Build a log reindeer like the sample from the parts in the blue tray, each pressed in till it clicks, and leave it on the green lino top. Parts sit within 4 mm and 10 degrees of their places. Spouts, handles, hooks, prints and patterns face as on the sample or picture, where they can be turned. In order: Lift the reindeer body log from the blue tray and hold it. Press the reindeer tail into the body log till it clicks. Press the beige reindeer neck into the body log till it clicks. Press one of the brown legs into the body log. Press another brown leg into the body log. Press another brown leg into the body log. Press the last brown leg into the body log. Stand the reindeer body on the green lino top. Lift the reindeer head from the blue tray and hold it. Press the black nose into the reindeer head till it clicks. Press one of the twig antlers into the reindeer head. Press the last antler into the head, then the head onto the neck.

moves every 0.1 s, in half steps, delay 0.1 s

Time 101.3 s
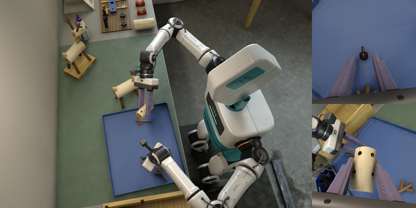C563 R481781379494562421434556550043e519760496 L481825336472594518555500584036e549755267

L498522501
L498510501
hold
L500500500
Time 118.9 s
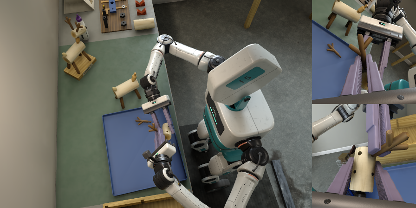C563 R509779351534530411411541480043e507776482 L498770355494549587562433542011e560766257

hold
hold
R502502500 L498498501502500500510
R500500500 L500500500500500500509
L500500500
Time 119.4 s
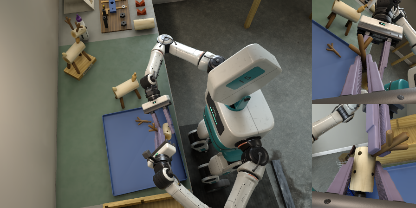C563 R509779352534530411411541480043e507776482 L498771355494549587562433542011e560766257

hold
hold
hold
hold
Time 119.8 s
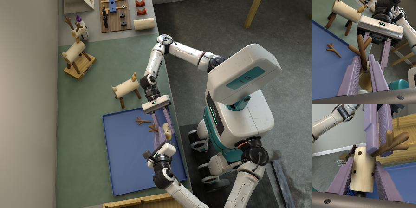C563 R509779351535530411411541479043e506776482 L498770355494549587562433542020e560766257

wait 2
L502486476
R497498505500500502500 L502478449
R478494530501502504500 L495506437488494497500
R457488558501504504500 L486546441477488492500
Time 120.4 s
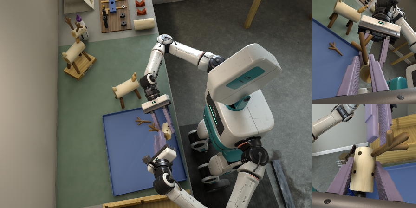C563 R507778354533531411410540480043e508775483 L498769346493552585560434545020e563765255

R445486575502504507500 L478574454470486489500
R439484580502504509500 L476588463468486488509
R439482582502504509500 L475590469466484488500
R439482582502504507500 L477588478466484488500
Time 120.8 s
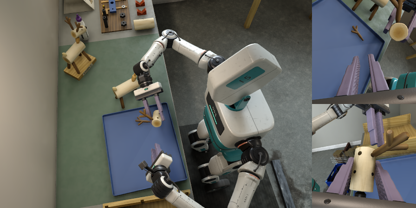C563 R496775369529533410408535483043e512775490 L494785338490568573550441563020e563764255

R439484582502504507500 L476580496465484490500e473484518
R439484582502504509500e516486518 L478572515465484490500e460474529
R439482582504504509500e513486513 L478562538467484490500
R439482582504504507500e508486510 L478552558468484488500
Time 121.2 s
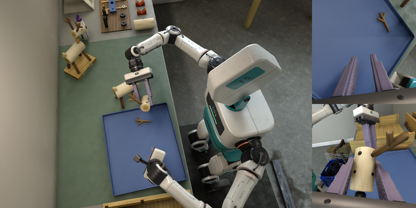C563 R483772387524537410406530487043e517773496 L489802338489585552537455581029e557761259

R440484578502504507500 L480542575468486488500
R443486575502504507500 L483532588469486491500
R449486568502504507500 L485524597473486491500
R454486561502504507500 L486516600475488492500
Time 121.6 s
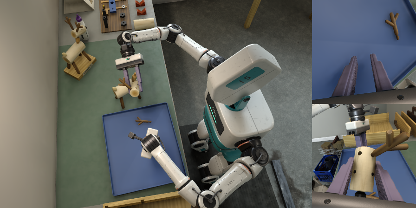C563 R470768404520540410404526490043e518771497 L484810356492595529524473593029e541754276

R457486558502502507500 L486514600477490492500
R457488558502502507500 L488512600477490494500
R458488556502504507500 L489514596477490494500
R461490550501504504500 L490510590481490493500
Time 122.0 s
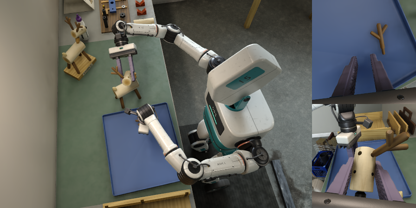C563 R460765417516542411403521492043e516769494 L481813377497599511515490598029e528749305

R470492540501502504500 L491508570485492494500
R479494526 L494506550488494497500
R489496512501502502500 L496504526
R497498503
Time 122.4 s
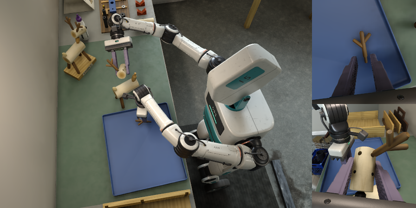C563 R454764425514543411402518494043e513766491 L480815391501600499510501600029e526750332

hold
hold
L500522500
L500546498
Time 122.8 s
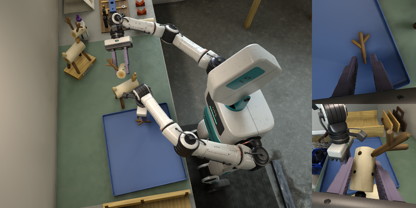C563 R454764425513543411402518494043e514766491 L480817391500600500510500600029e526751332

L500552498
L498546500
L500540500
L500534500
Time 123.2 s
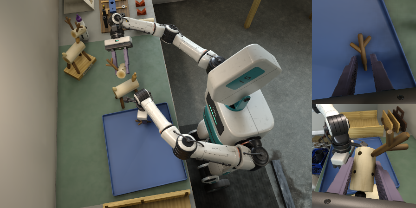C563 R454764425513543411402518494043e514766491 L480827391500600500510500600029e524756331

L500522498
L500510500
L500502500
hold
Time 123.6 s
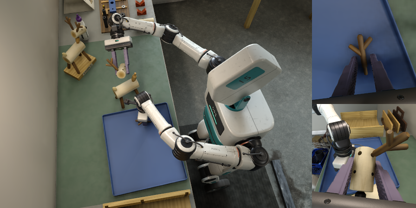C563 R454764425513543411402518494043e514766491 L480830391500600500510500600029e524757330

L500500500500500500471
hold
hold
L500502500
hold
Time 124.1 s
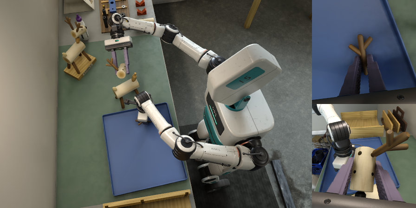C563 R454764425513543411402518494043e514766491 L480830391500600500510500600011e524757330

hold
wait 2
L500474500
L500444500500502500500
R501500494 L500420500503506505500
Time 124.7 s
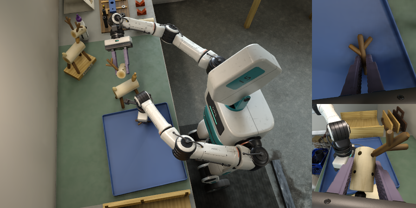C563 R454764425513543411402518494043e514766491 L480829391500600500510500600011e524756330

R505502489 L502408500508512508500
R506504483 L502408500512520511500
R509504480 L502416499515526514500
R510506478498500500500 L502420500517528514500
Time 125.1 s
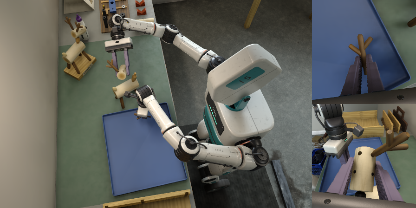C563 R455765422513543411402518494043e514767492 L480808391493600507521495598011e527745323

R508506477498502500500 L502420500517528514500
R508506477 L502420500517528516500
R510506478 L501420502517528516500
R510506478 L504420501517528516500
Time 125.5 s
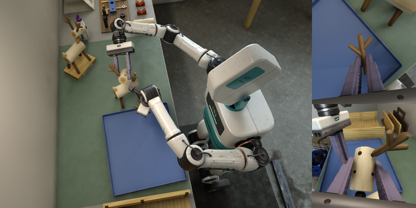C563 R457766417512542410402518495043e515769494 L480790391484596522543487589011e530739312

R508506477498500500500e505498505 L504424501517528514500e515482463
R508506477 L501428502517528514500
R510504478 L501432502517528516500
R507506479500502500500 L501438504517528516500
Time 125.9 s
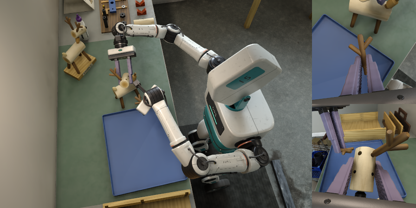C563 R459767413512542410402518495043e516769494 L481775391480591536560483578011e532737306

R507506479 L499444504517528516500
R508506477 L497450503517526516500
R508506475498500500500 L497454503517528516500
R510506476 L497458505517528516500
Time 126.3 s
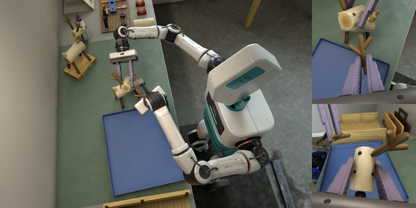C563 R461769407512541410402518496043e517770495 L481761392478582553579483559011e534739300

R510506478 L495466505517528514500
R507506479500502500500 L495470505517528516500
R507506479 L493476504517528516500
R510506478 L492482506517526516500
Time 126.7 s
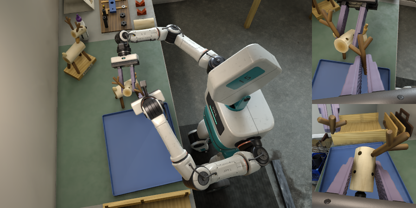C563 R462770403511541409402518496043e517771495 L480755393481573565590487541011e533743297

R510506478498500500500 L492486506517526516500
R508506477 L490492506517528516500
R508504477 L490496508517528514500
R508506477 L490500508517528516500
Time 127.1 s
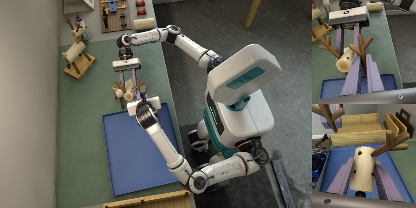C563 R464771398511540409402519496043e517772495 L478751394487562577598495520011e530750296

R510506478498502500500 L490500506517528516500
R510506478 L490500506517528516500
R507506479 L492500506517528516500
R507506479 L492500506517526516500
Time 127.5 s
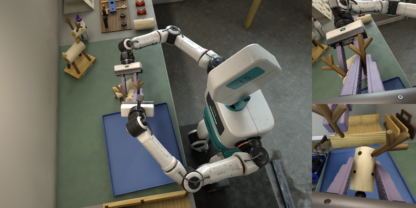C563 R466773393510539409402519497043e517773495 L476751396498551586600505499011e527758299

R507506479 L493502504515524514500
R506504485 L492506500512518511500
R505502489 L494510499508514508500
L491520494503508505500
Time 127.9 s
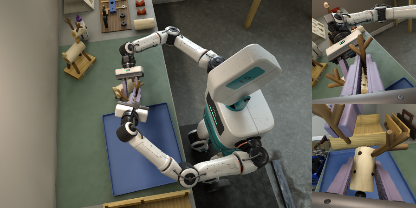C563 R468774388510539409402519497043e516773494 L474752396510540591597518482011e525763305

L490528489
R500500500 L494520490
hold
hold
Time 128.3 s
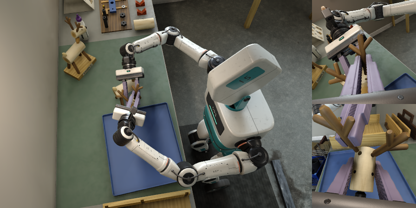C563 R468774388510539409402519497043e516773494 L472756395511540591596519480011e525765305

hold
L500504500500498502500
L499506498501496502500
L497506497502494500500
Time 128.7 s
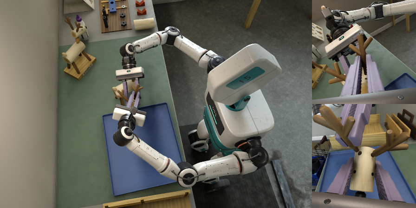C563 R468774388510539409402519497043e516773494 L472757395510540591596520481011e525766304

L497506497502494500500
L497506497
L499506498500498500500
L499504498
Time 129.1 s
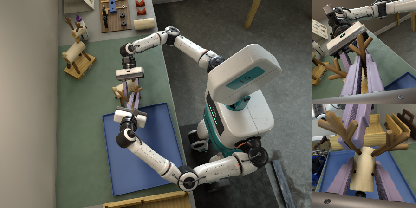C563 R468774388510539409402519497043e516773494 L472758394507539592597521484011e526767302

L499504498
L497506497
L497508495
L499506498
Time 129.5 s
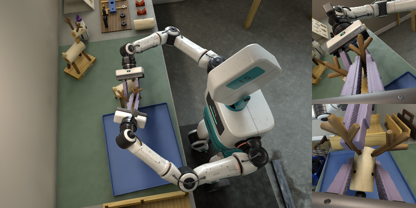C563 R468774388510539409402519497043e516773494 L471759393506539592597520484011e526768301

hold
L500500500
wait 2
R500498500 L499506498
R500496502 L497512495
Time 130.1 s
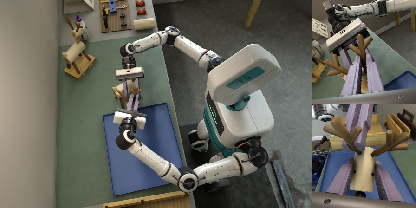C563 R468774388510539409402519497043e516773494 L471760393506539592597520484011e526769301

R501494502498500500500 L496514493498500500500
R501490502 L496512493496498499500
R503486505496500501500 L494514492
R503482505494500501500 L492518492494498501500
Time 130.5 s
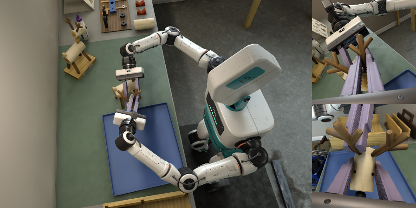C563 R468774388510540409402519497043e516773494 L471761392507539592597520484011e526769300

hold
hold
hold
R503482505 L494518490
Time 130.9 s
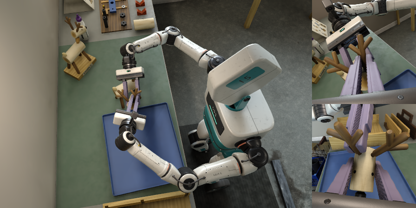C563 R468774388509539409402519498043e516773494 L471761392507539592597520484011e526769301

hold
hold
R501488502496498501500 L495512495496498499500
R500494502498500500500 L497506497498498500500
R500498500500500500500 L500502500498500500500
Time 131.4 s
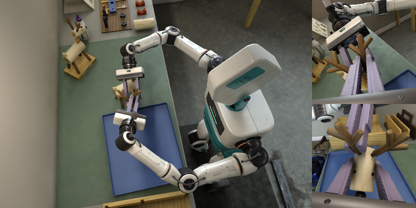C563 R468774388510539409402519498043e516773494 L471761392507539592597520484011e526770300

R500502498 L502498500500500500500
R500502498500500500500 L501496502
hold
hold
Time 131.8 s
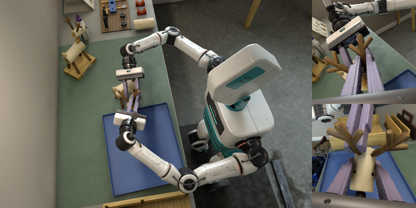C563 R468774388510539408402519498043e516773494 L471761392506539592597520485011e526769300

R500504500
L501498502502502500510
R500502500 L502500500502500500509
R500500500 L500500500500500500500
hold
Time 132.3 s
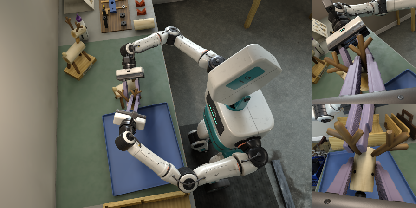C563 R468774388510540409402519498043e516773494 L471761393506539592597520485021e526769300

hold
hold
hold
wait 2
Re497518495
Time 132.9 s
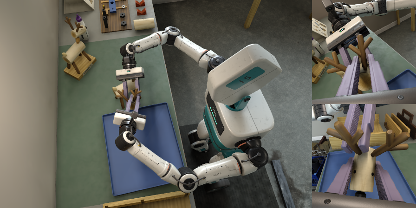C563 R468774388510540409402519498043e516773494 L471761393507539592597520484020e526769301

Re491534487
Re491540486
R500500498e490536483
Re490536481
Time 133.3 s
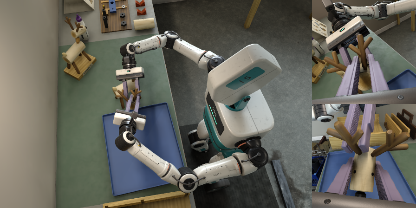C563 R468774388510540409402519498043e514781491 L471761392507539592597520484020e526769301

Re491538479
Re490540475
Re489542470
Re487538468
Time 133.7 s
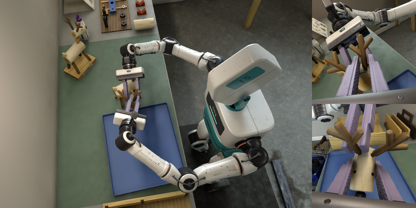C563 R468774388510539409402519498043e512790486 L471761392507539592597520484020e526769301

Re492528475
hold
hold
hold
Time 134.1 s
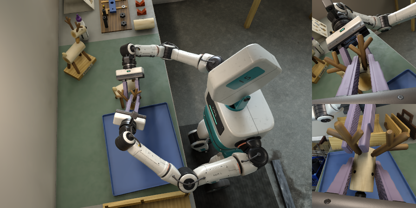C563 R468774388510539409402519498043e511793483 L471761392507539592597520484020e526769301

hold
L498490473
R499496506500502500500 L495480452500498500500
R495486536500512502500 L490488458501492494500
R491476570497522503500 L482508481503484486500
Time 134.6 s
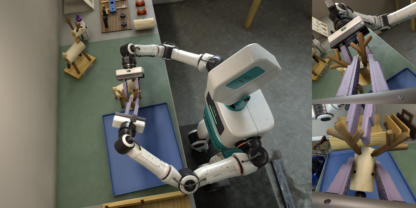C563 R468774388509539409402519498043e511793483 L470759387506539592597520485020e527768298

R488470594497528505500 L480524505504480483500
R484468599497530505500 L479530520504478483500
R484468601497532505500 L477536525505476481500
R488468600497534503500 L475538527505474481500
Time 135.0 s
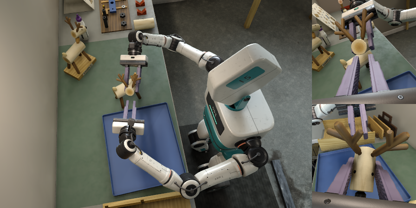C563 R465767409486537408403515521043e527789501 L465764387496536593600507501020e528774294

R491476588501534502500 L475534525505476481500
R494482575503530503500e578456550 L478532521504478483500
R499488562506528501500e564472534 L478532521504478483500
R504496550509528498500e537500515 L478536523504476483500
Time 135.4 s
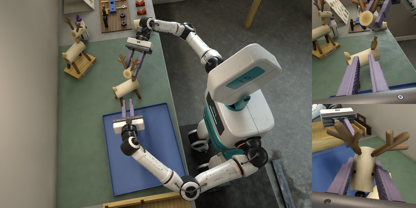C563 R463762427464537415411513544043e544781512 L460772393485535593598493519020e529779293

R506502543511530497500 L478534523504476483500
R512508536515532497500 L476536523505476481500
R516514527517532496500 L475538525505474481500
R518518519518532494500 L477538525505474481500
